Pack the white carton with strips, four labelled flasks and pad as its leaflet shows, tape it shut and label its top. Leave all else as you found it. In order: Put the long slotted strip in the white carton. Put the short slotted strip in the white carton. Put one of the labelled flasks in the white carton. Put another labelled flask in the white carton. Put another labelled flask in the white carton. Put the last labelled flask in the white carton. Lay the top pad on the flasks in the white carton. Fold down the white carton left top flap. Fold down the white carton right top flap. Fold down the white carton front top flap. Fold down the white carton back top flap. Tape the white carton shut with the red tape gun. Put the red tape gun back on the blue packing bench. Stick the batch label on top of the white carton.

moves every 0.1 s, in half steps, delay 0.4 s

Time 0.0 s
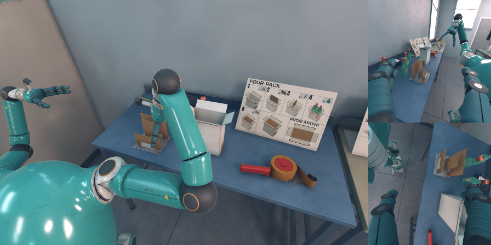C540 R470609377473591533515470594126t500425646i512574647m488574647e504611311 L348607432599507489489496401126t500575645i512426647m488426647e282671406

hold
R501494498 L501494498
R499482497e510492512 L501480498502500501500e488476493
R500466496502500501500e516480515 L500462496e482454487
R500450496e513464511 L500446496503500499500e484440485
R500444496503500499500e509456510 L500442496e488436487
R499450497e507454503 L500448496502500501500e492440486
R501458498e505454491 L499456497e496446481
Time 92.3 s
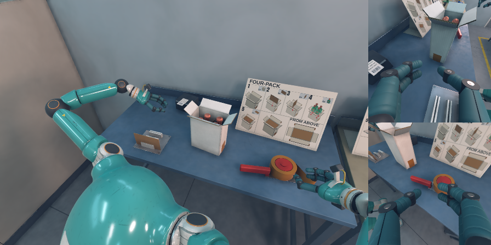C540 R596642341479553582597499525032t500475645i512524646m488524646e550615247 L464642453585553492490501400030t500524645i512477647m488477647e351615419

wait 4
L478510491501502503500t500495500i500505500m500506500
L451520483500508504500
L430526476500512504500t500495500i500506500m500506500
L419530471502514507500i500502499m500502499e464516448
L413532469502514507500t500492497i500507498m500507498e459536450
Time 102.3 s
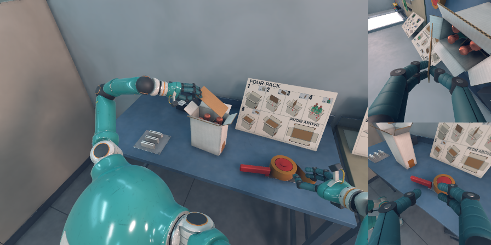C540 R596642342479554582597499526032t500475645i512524646m488524646e551615247 L509609426590537521458586530000t500506645i512492646m488492646e396615449

R441464582475516520500t500504500i500495500m500496500 L497552503495498502500
R445466577478516519500t500504500m500496500e561538549 L499546502497498503500
R451468567480514518500t500504500i500496500m500496500e581574563 L502538501497498501500
R455468562481514516500t500504500i500495500m500496500e592594591 L503530499
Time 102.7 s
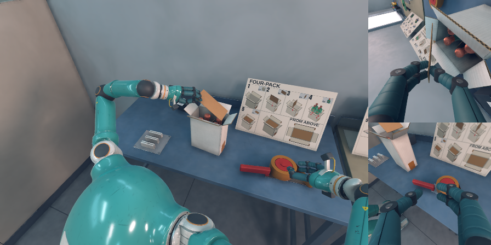C540 R590639350480559578598507520026t500478645i512521646m488521646e552613249 L509615426590538521457586528000t500506645i512492646m488492646e396616450

R459470562481514516500t500504500m500496500e581580614 L503526497
R455468566482514514500t500504500i500495500m500496500e559548627 L506522496
R451470571479516516500t500504500i500495500m500496500e539518635 L505516498
R444466579476518519500t500504500i500495500m500496500e519492640 L503508499
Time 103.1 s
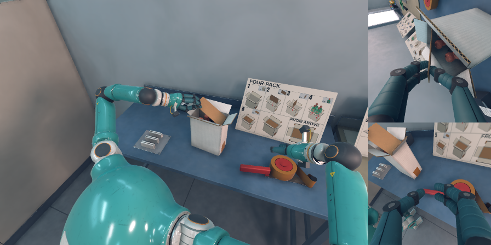C540 R579633365478569570597524507017t500482645i512517646m488517646e564621260 L508624426589540522456586525000t500506645i512492646m488492646e394619451

R437462587473518520500t500504500i500495500m500496500
R434460588473518520500t500504500i500495500m500496500
R436460589473518520500t500504500i500495500m500496500
R437462587473518520500t500504500m500495500
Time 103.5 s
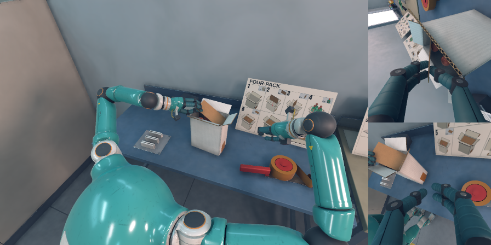C540 R570626380477575562593535492008t500487645i512511647m488513646e578633286 L510628426589540522455586525000t500506645i512492646m488492646e395621451

R440464584475518520500t500504500m500495500
R446470574478516517500t500503499i500497499m500497499e445446584 Lt500486493m500513494
R462478554484512513500t500510495i500491496m500492496e454452553
R482488525493506506500t500517491i500485493m500487494
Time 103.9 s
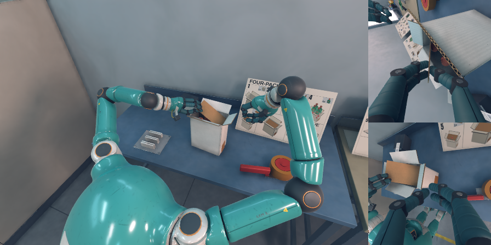C540 R557618399472583549584546471000t500492645i512506647m488508646e577625316 L509628426589540522455586525000t500506645i512492646m488492646e395621451

R496498505t500517491i500486493m500487494
Rt500509495i500492496m500493497
Rt500502499i500497499m500499500
Rt500498500i500501500m500502500
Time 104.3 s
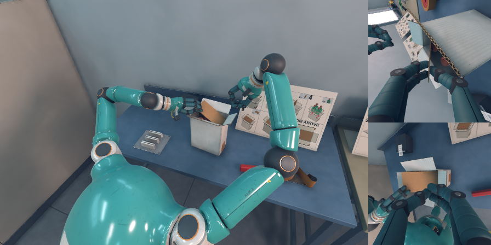C540 R547612413466585539575550456000t500496644i512503646m488504645e566614335 L509628426589540522455586525000t500506645i512492646m488492646e395621451

R499500502t500499500m500502500 Lt500488495i500510496m500510496
R480504514m500501500 Lt500495498i500504498m500504498
R454508525i500499500 Lt500501500i500499500m500499500
R431512536 Lt500502500i500498500m500498500
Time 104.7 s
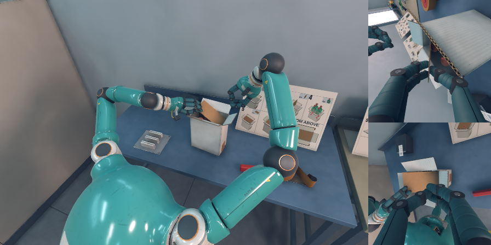C540 R547612413466585540575550456000t500496644i512502646m488503646e565613336 L509628426589540522455586525000t500506645i512492646m488492646e395621451

R420512542m500499500 Lt500503500i500497500m500497500
R424512542t500501500 Lt500504500i500496500m500496500
R438510534
R462508520 Lt500504500i500499500m500499500
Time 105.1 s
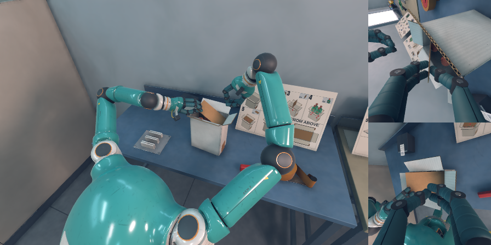C540 R541614417466585540575550456000t500495644i512504646m488505646e564613338 L509628426589540522455586525000t500508646i512491646m488491647e395621451

L497498501
Ri500498499 L481480512
L459456523
L444434530i500499500
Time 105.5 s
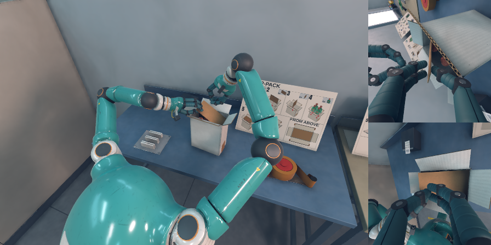C540 R526616426466585540575550456000t500495644i512503646m488504646e558613346 L509629426589540522455586525007t500511646i512487646m488487647e395621451

L443424532497498501500
L460444527480486503500m500499500
L476476523458470503500e504484495
L490500520442458506500e523480502
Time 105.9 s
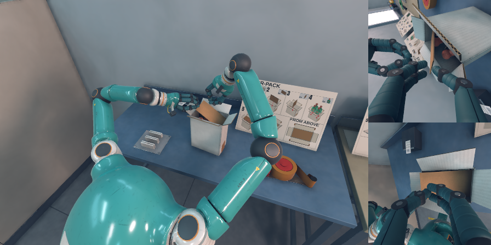C540 R526616426466585540575550456000t500495644i512503646m488504646e558613347 L504622429589540522456586525009t500514646i512488646m488488646e390620450

L495514519433452507500
L499520519430448505500
L498520521430448505500
L498520521430448505500
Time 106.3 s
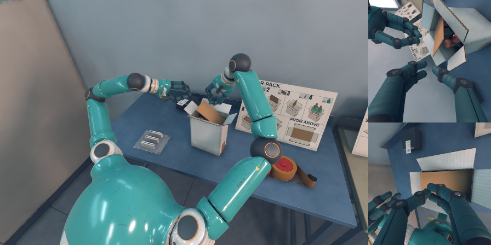C540 R526616426466585540575550456000t500495644i512503646m488504646e558613347 L496613435585547525452588500010t500514646i512487646m488487646e383618447

L498520521430448505500
L498520521429448507500
L497520520429450507500e516496502
L496520522430450505500
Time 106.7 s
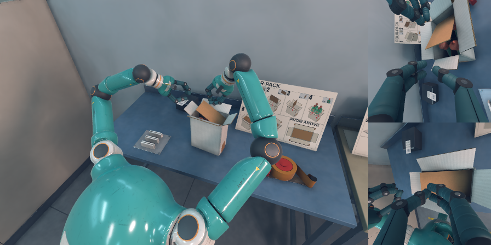C540 R526616426466585540575550456000t500495644i512503646m488504646e558613347 L495617439571565525459568440010t500514646i512487646m488487646e391615448

L496520522430448505500
L496524522429448507500
L498524521431450506500
L497524520431450506500
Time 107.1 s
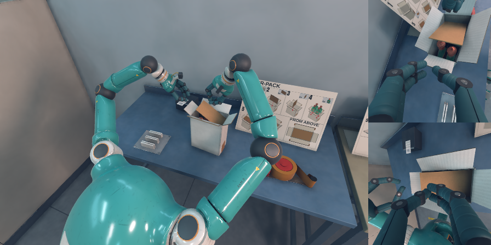C540 R526616426466585540575550456000t500495644i512503646m488504646e558613347 L494622444560580511487523404010t500514646i512487646m488487646e396614449

L497524520430448505500
L495524518431450506500
L495526518433452507500e480514501
L496522516445458505500
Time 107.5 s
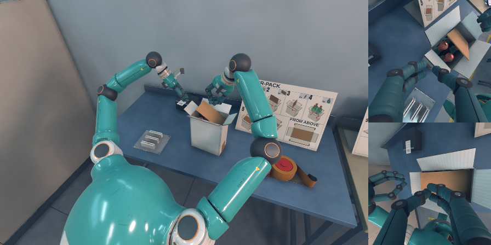C540 R526616426466585540575550456000t500495644i512503646m488504646e558613347 L494627448555583489524472407010t500514646i512487646m488487646e398616450

L496516511456468503500
L498510506473482503500
hold
hold
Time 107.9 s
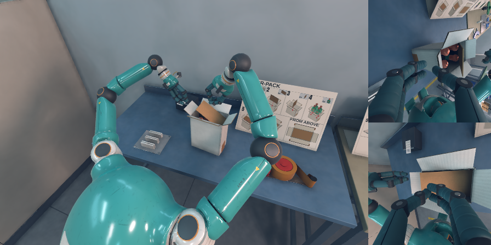C540 R526616426466585540575550456000t500495644i512503646m488504646e558613347 L493632451558575469555436447010t500514646i512487646m488487646e395620451

hold
R493526502500502500500
R486552503
R483560506
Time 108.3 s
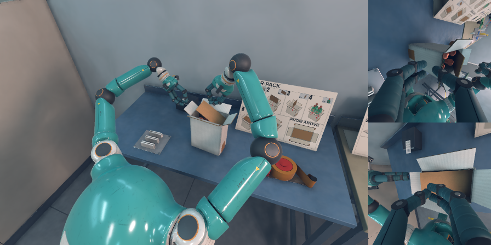C540 R526616426466585540575550456000t500495644i512503646m488504646e558613347 L493633452561571464561429464010t500514646i512487646m488487646e393622451

R479552509
R478540513
R478528513
R481522510
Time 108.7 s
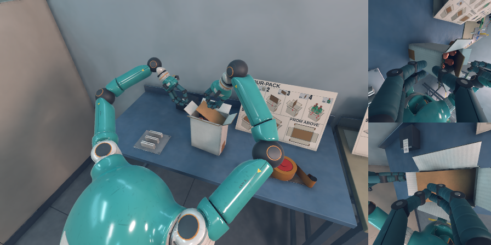C540 R524623426467585540574550456000t500495644i512503646m488504646e560616346 L493633452561571464561430464010t500514646i512487646m488487646e393622451

R484520509
R488522508
R489524506
R492526503
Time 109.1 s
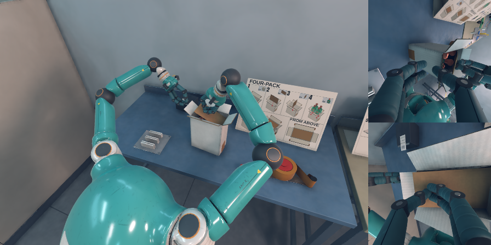C540 R520631429467585540574550456000t500495644i512503646m488504646e561621347 L493633452561571464561430464010t500514646i512487646m488487646e393622451

R493526502
R497516501
hold
hold
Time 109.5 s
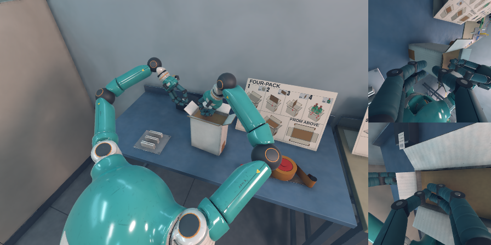C540 R517636431467585540574550456000t500495644i512503646m488504646e561624349 L493633452561571464561430464010t500514646i512487646m488487646e393622451

hold
R508472497t500497501i500503501m500505502 L506510496t500494500i500504500m500505500
R519440490t500478504i500522504m500519504 L511520494
R535420477t500461503i500544502m500542502 L508516495i500504500
R548424465t500458501i500547499m500546500 Lt500495500i500505500m500505500
R566438450501500503500 Lm500505500
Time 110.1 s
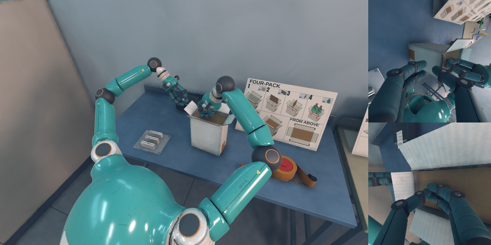C540 R516638431467585540574550456000t500495644i512503646m488503645e562625349 L493633452561571464561430464010t500514646i512487646m488487646e393622451

R577456439t500481497i500518497m500519497 Li500505500
R583466435 Lt500497499i500501500m500502500
R580474436e531494437 Lt500495497i500504498m500504498
R566508450501500503500e535512443 Lt500493497i500505498m500505498
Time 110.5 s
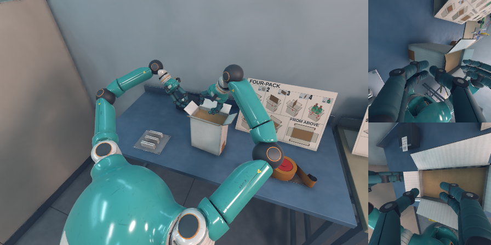C540 R523624426467585540574550456057t500463648i512537650m488536649e561618346 L494636451561571464561430464000t500508646i512491646m488492647e393623451

R547542467 Lt500491495i500507497m500507496
R519564490 Lt500496498i500503499m500503498
R495564509499500502500 Lt500499500i500501500m500501500
R489540511 Lt500499500m500501500
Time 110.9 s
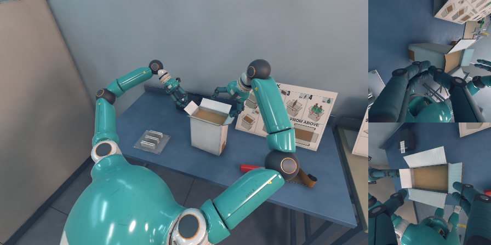C540 R540616412465584541574552456093t500445646i512554647m488554646e567616334 L494636451561571464561430464000t500505645i512494646m488495647e393623451

R496514505 Lt500498499
Lt500498499i500501499
hold
hold
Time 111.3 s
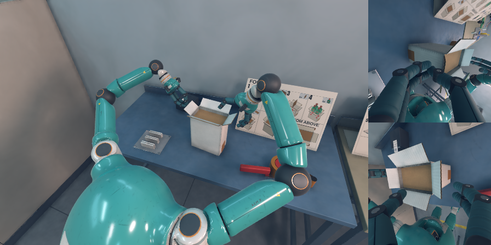C540 R545627409464584541573553456094t500444645i512555647m488555646e573624327 L494636451561571464561430464000t500504645i512495646m488495646e393623451

hold
Lt500498499m500502499
R497500503 L503498497
R483500511 L515496489
R469496518 L526492482
R467488519501500498500 L531484482
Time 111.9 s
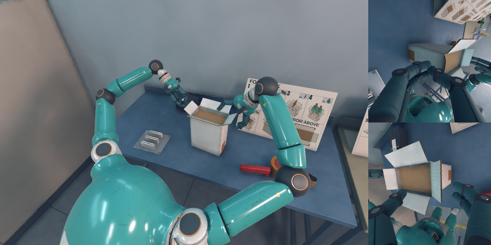C540 R544629409464584541573553456094t500444645i512555647m488555646e574625327 L494636451561571464561430464000t500504645i512495646m488495646e393623451

R469480518500500496500 L531478482
R468476516497500492500 L529476481t500496498i500503499m500504498
R468478518494500489500 L531478482t500492496i500506497m500507497
R464486521492500486500 L532484482t500494497i500505498m500505498
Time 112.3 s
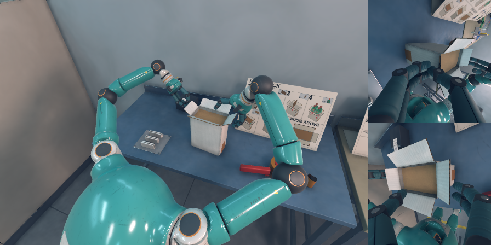C540 R540629412464584541573553456094t500444645i512555647m488555646e573625330 L498635449560571464561430464000t500504645i512495646m488495646e395622452

R462498522491500484500m500498501 L533492481t500499500i500501500m500502500
R461510519490500481500i500498500 L536500479i500501500
R463520518487500478500m500496501 L536506479m500502499
R468528518487500473500i500498500m500495501 L532516482t500498499i500503499m500503498
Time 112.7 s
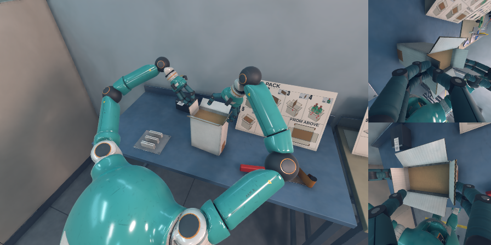C540 R534624416470587538576546454095t500444645i512556646m488557646e568619336 L504630445560571464561430464000t500502644i512495646m488495646e402620452

R470532516487500473500i500498500m500494501e459472529 L530520484t500495497i500505498m500505497
R478536513485500473500i500499500m500493501e462470522 L517516489t500492496i500506497m500507497e507500498
R483542511485500473500m500492501 Lt500491495i500507497m500507497e499494497
R489542506486500475500m500491501 Lt500492496
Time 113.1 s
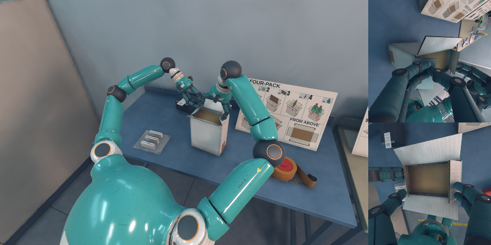C540 R526627420483594530582530451096t500444645i512556646m488559646e560614345 L511630440560571464561430464000t500503645i512494646m488495646e408619452

R493538506488502481500i500501500m500490501e477492515 Li500506498
R497526503494502489500
Rm500492501 Lt500495498i500503499m500504499
Rm500494501 Lt500499500i500499500m500501500
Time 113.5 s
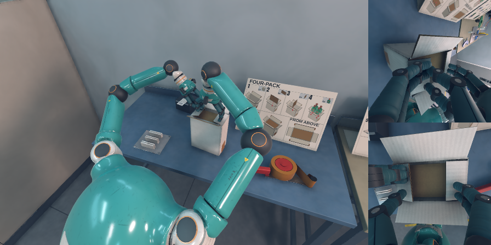C540 R523634422503598518586507449096t500444645i512554646m488559646e551608351 L514632438561571464561430464000t500502644i512496645m488496645e410619452

Rm500496501 Lt500501500m500501500
L501500503m500500499
Rm500497501
Lt500499499m500501499
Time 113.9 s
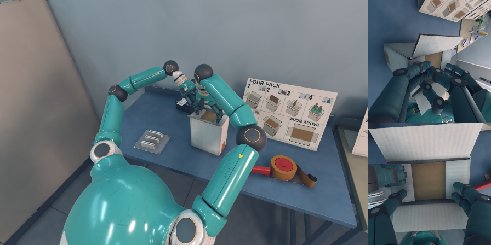C540 R522636423510598515586499448092t500445645i512555646m488553646e547606353 L514633438560571464561430464000t500503644i512496646m488496646e410619452

Rm500498501 L498486516i500501500m500501500
Rt500498500 L495462536
Rt500498501m500499501 L510456559
L537466576
Rt500497501m500499501 L559494576t500498500m500502500
Rm500500501 L566524562
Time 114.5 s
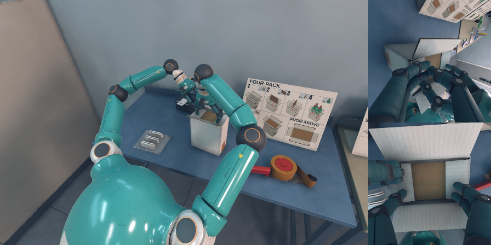C540 R522636423510598514586499448092t500445645i512555646m488553647e547606353 L514630441561571464561430464000t500504644i512495646m488495646e410619452

L550542532
Rt500496499m500501500 L519544494m500501499
Rm500502500 L495524473t500499499
L484496468
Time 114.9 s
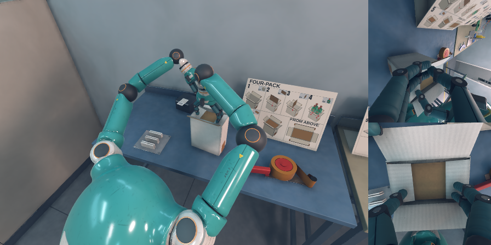C540 R522636423510598515586499448092t500445646i512555646m488552647e547606353 L523625455560571464561430464000t500504645i512495646m488496646e423617451

Rm500503500 L484476468t500497499m500502499
L482470468
Rt500495499m500503500 L479478464
Rm500504500 L478488462t500499499
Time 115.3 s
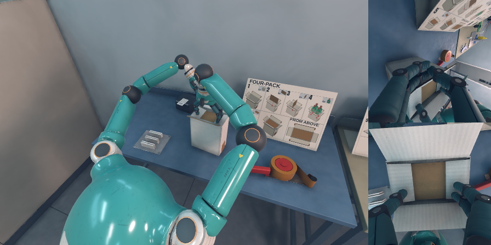C540 R522636423510598514586499448092t500445646i512555646m488553647e547606353 L526632454560571464561430463000t500504645i512495646m488495646e427620451

L478500462m500502499
Rt500495500 L478514462e461498500
Rt500494500m500505500 L484516470m500502499
L491510484
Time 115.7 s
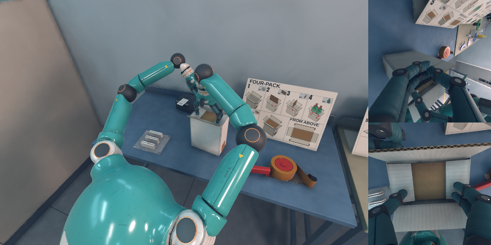C540 R522636423510598514586499448092t500445645i512555646m488553647e547606354 L522627447561571465561430463000t500503645i512495646m488494647e422618451

hold
Rm500506499
hold
R501494496502498501500t500494499m500507499
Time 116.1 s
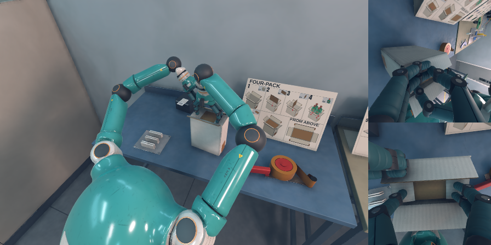C540 R522636423510598514586499448092t500445646i512555646m488553647e547607354 L518629440561571465561429463000t500504645i512495646m488496646e415618452

R501466487504498500500
R500448461512500496500
R497452430521500491500t500502500m500499500
R496468409527500487500t500504500m500496500 L501506498t500499499m500499500
R497484400530500484500
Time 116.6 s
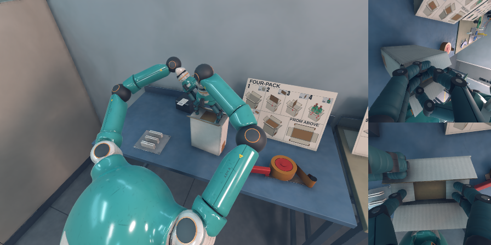C540 R522635423510598515586499449096t500442645i512555646m488555647e547606353 L518629440561571464561430464000t500504645i512495646m488497646e415618452

R498506409532500484500
R503528426532500484500e542500424
R509544460525500486500
R517548496519500488500
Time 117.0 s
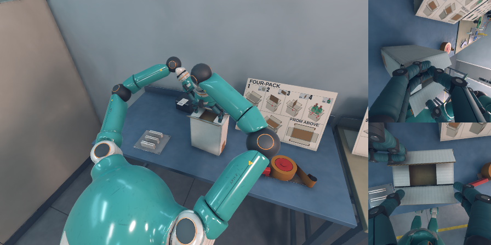C540 R521626410517594528586500449098t500441645i512555646m488558646e554601341 L518629440561571464561430464000t500504645i512495646m488497645e415618452

R522534521512500492500
R522510532
R519486533497500501500
R518474532492500505500
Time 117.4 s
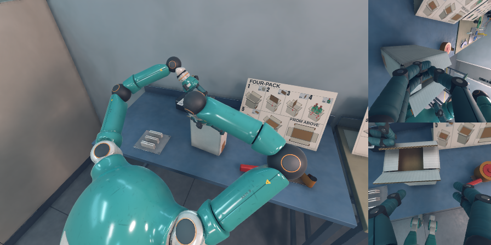C540 R521630395528583549586501449095t500443645i512555646m488556646e563601326 L518629440561571464561430464000t500504644i512495646m488497645e415618452

R518472532489500506500t500501501
R519478535489500506500
R521488540489500506500t500501501
R523498541489502506500
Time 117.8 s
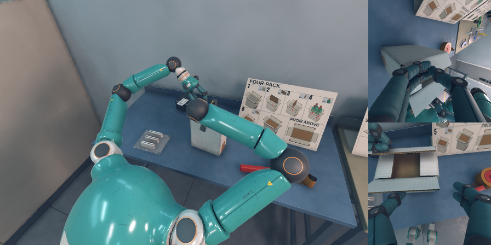C540 R526633401531579552586500449095t500443645i512555646m488556646e565605326 L518629440561571464561430464000t500504644i512495646m488497645e415618452

R524510539491502507500
R521522536492502505500t500501500
R516530530492502505500 L499508491m500499501
R514536525492502503500 L496510481
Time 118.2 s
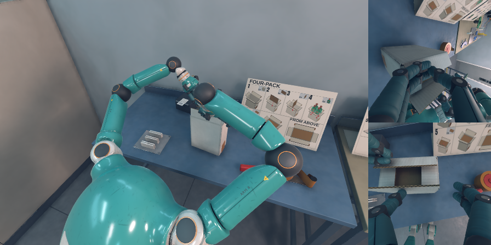C540 R530629408526585545586500450094t500444646i512555646m488556646e562604331 L518629440561571464561430463000t500504644i512495646m488497645e415618452

R511532517493504502500 L495512474
R505522508 L495514473
L495516474t500499499
Rt500503501 L494520481m500498500
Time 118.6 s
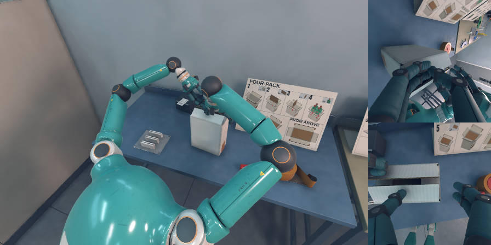C540 R534632414521589539587501450095t500443645i512555646m488556646e562607336 L518629439561571464561430463000t500504644i512495646m488497645e415618452

L495524490
L497528490
L498522493
Lm500499500
